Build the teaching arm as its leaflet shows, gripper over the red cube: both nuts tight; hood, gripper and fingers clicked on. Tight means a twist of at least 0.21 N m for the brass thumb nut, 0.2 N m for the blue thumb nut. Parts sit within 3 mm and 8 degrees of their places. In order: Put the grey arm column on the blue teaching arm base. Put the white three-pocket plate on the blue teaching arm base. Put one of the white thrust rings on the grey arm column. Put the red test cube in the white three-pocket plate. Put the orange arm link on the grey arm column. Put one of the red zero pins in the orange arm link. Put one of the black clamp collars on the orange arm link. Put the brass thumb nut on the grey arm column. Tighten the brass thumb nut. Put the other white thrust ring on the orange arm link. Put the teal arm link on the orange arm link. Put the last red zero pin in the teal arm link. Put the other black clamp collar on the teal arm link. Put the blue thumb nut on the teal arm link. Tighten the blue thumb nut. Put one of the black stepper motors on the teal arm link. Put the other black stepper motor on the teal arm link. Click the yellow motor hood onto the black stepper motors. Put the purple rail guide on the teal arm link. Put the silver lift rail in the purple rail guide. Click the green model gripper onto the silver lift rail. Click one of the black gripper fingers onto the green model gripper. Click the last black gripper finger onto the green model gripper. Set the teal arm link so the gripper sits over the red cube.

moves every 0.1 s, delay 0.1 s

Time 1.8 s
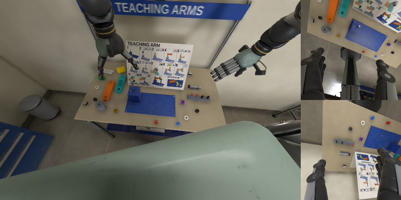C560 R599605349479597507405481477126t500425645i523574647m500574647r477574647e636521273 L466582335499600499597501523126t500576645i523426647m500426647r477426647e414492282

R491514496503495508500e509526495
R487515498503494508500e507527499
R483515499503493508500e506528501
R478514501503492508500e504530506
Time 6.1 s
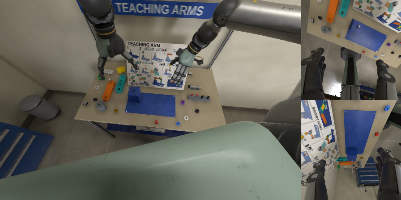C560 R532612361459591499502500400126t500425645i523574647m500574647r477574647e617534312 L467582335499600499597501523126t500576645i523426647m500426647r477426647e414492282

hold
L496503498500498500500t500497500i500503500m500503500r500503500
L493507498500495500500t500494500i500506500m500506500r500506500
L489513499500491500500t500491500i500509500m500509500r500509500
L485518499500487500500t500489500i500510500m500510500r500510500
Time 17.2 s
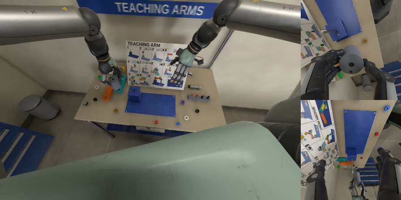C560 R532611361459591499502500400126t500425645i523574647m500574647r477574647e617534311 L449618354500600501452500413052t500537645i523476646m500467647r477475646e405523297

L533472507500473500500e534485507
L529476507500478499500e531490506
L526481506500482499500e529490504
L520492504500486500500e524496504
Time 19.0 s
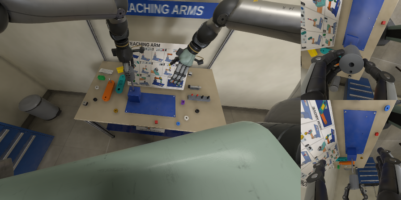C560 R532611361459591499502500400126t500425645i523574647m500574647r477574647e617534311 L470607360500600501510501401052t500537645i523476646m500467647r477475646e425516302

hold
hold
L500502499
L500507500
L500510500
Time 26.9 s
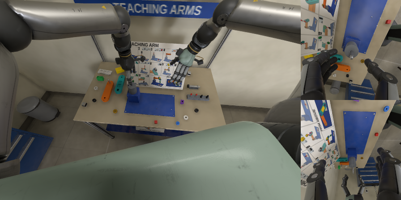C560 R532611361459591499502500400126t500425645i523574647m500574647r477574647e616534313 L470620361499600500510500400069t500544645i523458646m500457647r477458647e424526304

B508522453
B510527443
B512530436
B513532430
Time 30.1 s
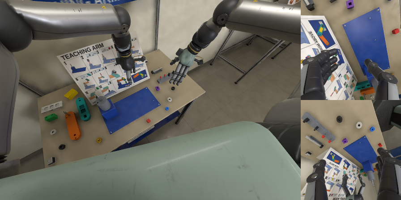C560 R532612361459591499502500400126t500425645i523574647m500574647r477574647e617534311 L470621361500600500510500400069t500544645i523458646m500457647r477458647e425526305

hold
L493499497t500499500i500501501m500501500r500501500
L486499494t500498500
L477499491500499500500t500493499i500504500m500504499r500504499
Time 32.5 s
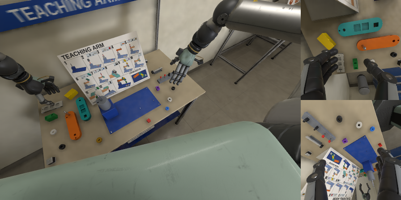C560 R532611362459591499502500400126t500425645i523574647m500574647r477574647e618534312 L359629328501600500534500406066t500542645i523459647m500459647r477459647e365531258

L457534505500497501500e505528519
L463532506e507528521
L468528506501498501500e509530522
L473523505501498501500
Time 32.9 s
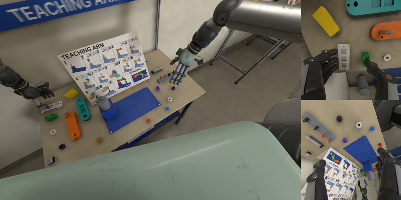C560 R533611361459591499502500400126t500425645i523574647m500574647r477574647e618534312 L341644330501600499538499407066t500542645i523459647m500459647r477459647e367543264

L480519503
L486512502500499501500
L491507501
L496503500
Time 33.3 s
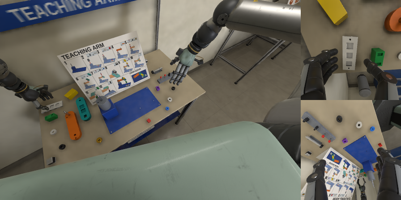C560 R533611361459591499502500400126t500425645i523574647m500574647r477574647e618534312 L332652332501600499540499408066t500542645i523459647m500459647r477459647e371552273

hold
L501499499
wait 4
L502499499
L504498499
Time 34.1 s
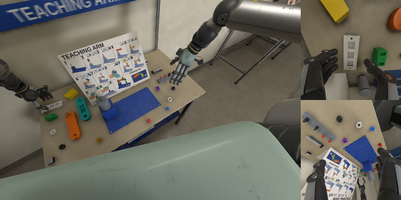C560 R533611361459591499502500400126t500425645i523574647m500574647r477574647e618534312 L332653332500600500540500408066t500542645i523459647m500459647r477459647e372554274

hold
hold
hold
L500503498
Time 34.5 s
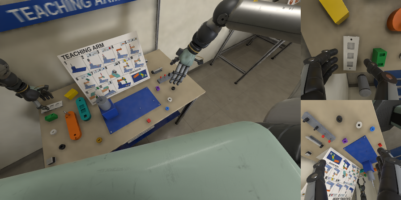C560 R532611361459591499502500400126t500425645i523574647m500574647r477574647e618534312 L332653332500600500540500408066t500542645i523459647m500459647r477459647e372553274

L499508498
L498513498501499500500
L498517498501498500500
L499516497
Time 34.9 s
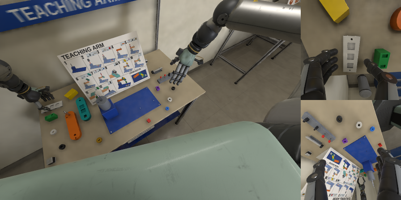C560 R532611361459591499502500400126t500425645i523574647m500574647r477574647e618534312 L331656332500600500541500409066t500542645i523459647m500459647r477459647e373556275

L500513498
L501509499500499501500
L502506499
L501503498
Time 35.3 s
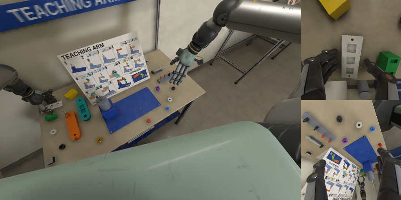C560 R533611361459591499502500400126t500425645i523574647m500574647r477574647e618534312 L331663332500600500542500409066t500542645i523459647m500459647r477459647e375561277

hold
L501500498
Lt500498500i500502500m500502500r500502500
Lt500495500i500505500m500505500r500505500
hold
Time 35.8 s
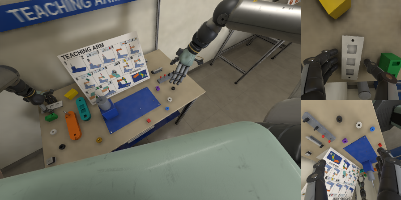C560 R532611361459591499502500400126t500425645i523574647m500574647r477574647e618534312 L331664332500600500542501409065t500542645i523460646m500459647r477460647e375562277

Lt500495500i500505500m500505500r500505500
Lt500495500i500505500m500505500r500505500
Lt500495500i500505500m500505500r500505500
Lt500495500i500505500m500505500r500505500
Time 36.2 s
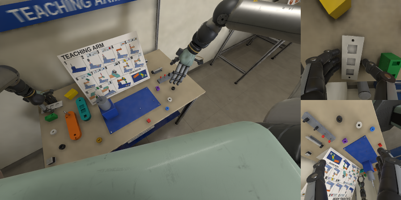C560 R532611361459591499502500400126t500425645i523574647m500574647r477574647e618534312 L331663332500600500542500409056t500538645i523465647m500464647r477465647e375562277

Lt500495500i500505500m500505500r500505500
Lt500495500i500505500m500505500r500505500
Lt500495500i500505500m500505500r500506500
Lt500498500i500505500m500505500r500506500
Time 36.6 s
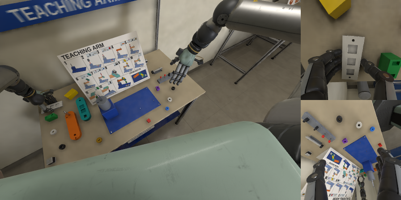C560 R532611361459591499502500400126t500425645i523574647m500574647r477574647e618534312 L331663332500600500542500409047t500534645i523470647m500469647r477470647e375562277

Lt500500499i500499500m500505500r500500499
Lt500495499i500502499m500502499r500503499
Lt500486497i500506499m500505499r500506498
Lt500478494i500510498m500509498r500511498
Lt500477493i500511497m500511497r500512497
L501499498i500512497
L501496498m500512497r500513497
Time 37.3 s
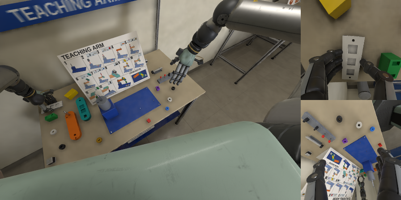C560 R532611361459591499502500400126t500425645i523574647m500574647r477574647e618534312 L331663332500600500542500409043t500532644i523472646m500472646r477472646e375562277

L501492498
L501487498
L502484498
L502485498
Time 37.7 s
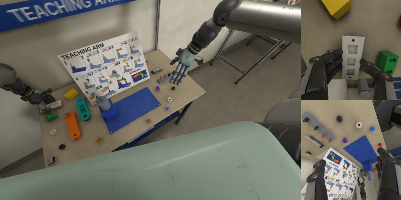C560 R533611361459591499502500400126t500425645i523574647m500574647r477574647e618534312 L331660332500600500542500409042t500532644i523472646m500472646r477472646e374559276

L501488498
L501493498
hold
hold
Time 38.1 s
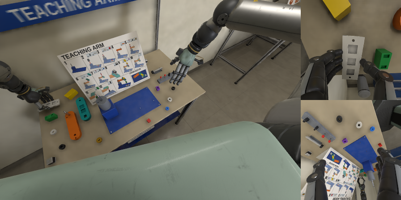C560 R533611361459591499502500400126t500425645i523574647m500574647r477574647e618534312 L331656332500600500542500409042t500532644i523472646m500472646r477472646e373556274

L505493499500502500500
L508487499500503500500
L512478499500505500500
L515471498500508499500
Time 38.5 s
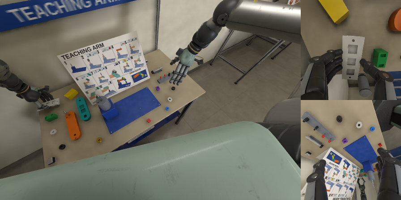C560 R533611361459591499502500400126t500425645i523574647m500574647r477574647e618534312 L333653332500600500539500408042t500532644i523472646m500472646r477472646e372554273

L520463499500511499500
L523457499500513500500
L526451499500516500500
L527448499500518500500e499469491
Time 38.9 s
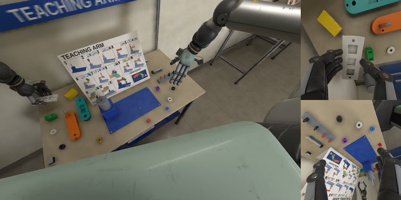C560 R533611361459591499502500400126t500425645i523574647m500574647r477574647e618534312 L342636332500600501522501402042t500532644i523472646m500472646r477472646e367544266

L528448500500519500500
L528448500500520499500e505469497
L531450500499522499500e509466499
L535454500499522500500e511467501
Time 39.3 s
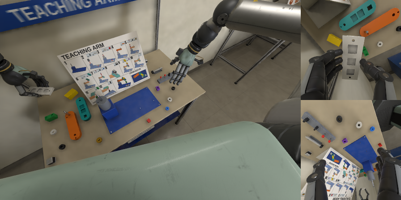C560 R532611361459591499502500400126t500425645i523574647m500574647r477574647e618534312 L353613332500600501492501400042t500532644i523472646m500472646r477472646e366530260

L542460500500522500500e512469501
L549467501500524500500e513471502
L554476500499524500500e513477505
L556482500499524500500e513483508
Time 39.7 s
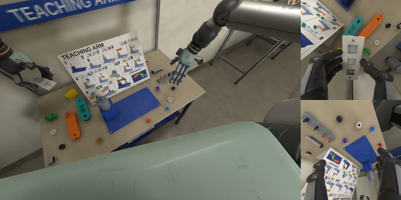C560 R532611361459591499502500400126t500425645i523574647m500574647r477574647e618534312 L372597333500600501457501410042t500532644i523472646m500472646r477472646e371516259

L556488501500525499500e514484509
L557491501500525499500e518480511
L558493500500526500500e519482514
L558496500500526500500e518488516
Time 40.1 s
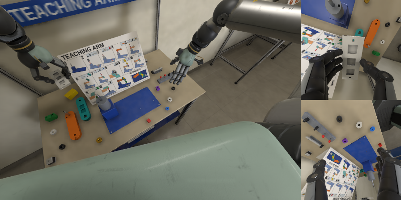C560 R532611361459591499502500400126t500425645i523574647m500574647r477574647e618534312 L397593334500600501427500432042t500532644i523472646m500472646r477472646e377508261

L559498500500526499500e520491518
L558499500500526499500e522492520
L558499500500526499500e524492521
L557499500500525499500e526492522
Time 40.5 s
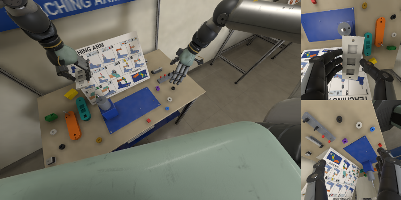C560 R532611361459591499502500400126t500425645i523574647m500574647r477574647e617534312 L423592334500600501406500466042t500532644i523472646m500472646r477472646e385503269

L558501500501525500500e529494523
L557504499501525500500e530498525
L554513499500525500500e529506528
L551522500500524499500e530510529
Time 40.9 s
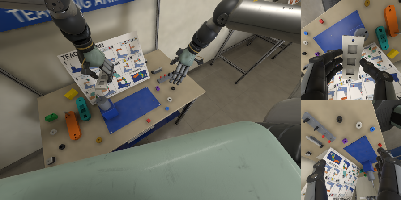C560 R532611361459591499502500400126t500425645i523574647m500574647r477574647e617534312 L448594335500600501400500504042t500532644i523472646m500472646r477472646e398500279

L546531500500524499500
L541536500501523499500
L536542499501522500500
L532545499501521500500
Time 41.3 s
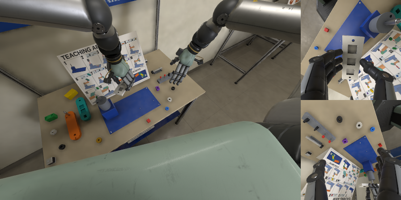C560 R532612361459591499502500400126t500425645i523574647m500574647r477574647e617534312 L468609335500600501408500540042t500532644i523472646m500472646r477472646e411505291

L529547499501521500500e530525523
L526549499501520500500e530526520
L525549499501518499500e531530519
L524547499501517499500e530532517
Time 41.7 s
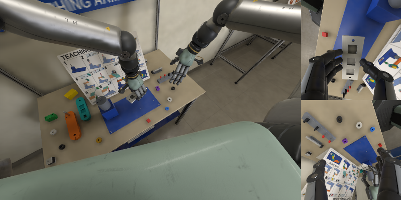C560 R532611361459591499502500400126t500425645i523574647m500574647r477574647e617534312 L481630336500600501425499566042t500532644i523472646m500472646r477472646e424516302

L520542499501515500500e527528513
L517537499501512500500
L515531499501509500500
L512524499501507500500e514524506
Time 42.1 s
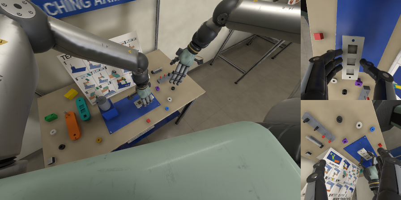C560 R532611361459591499502500400126t500425645i523574647m500574647r477574647e617534312 L490649336500600501441499581042t500532644i523472646m500472646r477472646e436528307

L509517499500505499500e506520504
L505511499500503499500e504517503
L502505499501502500500e501511502
Le502505501
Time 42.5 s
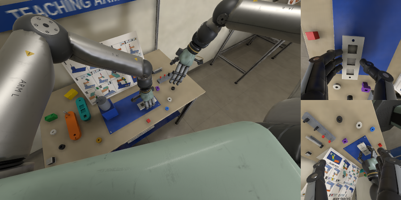C560 R532612361459591499502500400126t500425645i523574647m500574647r477574647e617534312 L494656336501600501446500584042t500532644i523472646m500472646r477472646e440537309

L499500498
hold
hold
hold
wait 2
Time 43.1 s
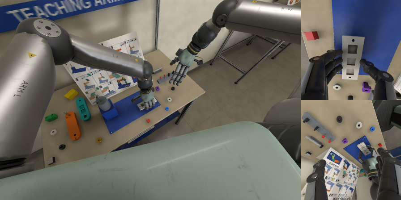C560 R532612361459591499502500400126t500425645i523574647m500574647r477574647e617534312 L494657336501600502447499585042t500532644i523472646m500472646r477472646e440538310

hold
L498499499
L497499499
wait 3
L499502498499500500500
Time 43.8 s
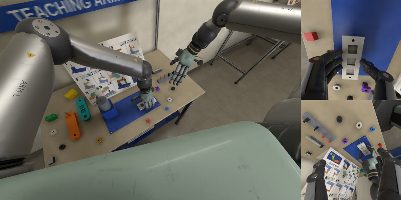C560 R532612361459591499502500400126t500425645i523574647m500574647r477574647e617534312 L494657336501600502447499585042t500532644i523472646m500472646r477472646e439538310

L498506499
L498507499
L499506499500500499500
L499506499
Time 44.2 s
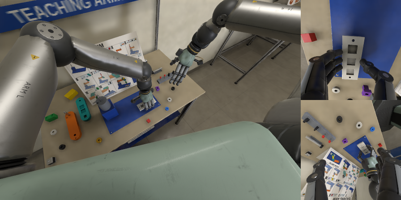C560 R532612361459591499502500400126t500425645i523574647m500574647r477574647e617534312 L493659336501600500447500585042t500532644i523472646m500472646r477472646e439540310

L499505499
L500504499
L499505498
L499505498
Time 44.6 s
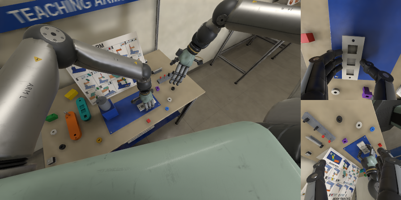C560 R532612361459591499502500400126t500425645i523574647m500574647r477574647e617534312 L493661336501600500447500585042t500532644i523472646m500472646r477472646e439542310

hold
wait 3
L500502498
L500499498
L500497498
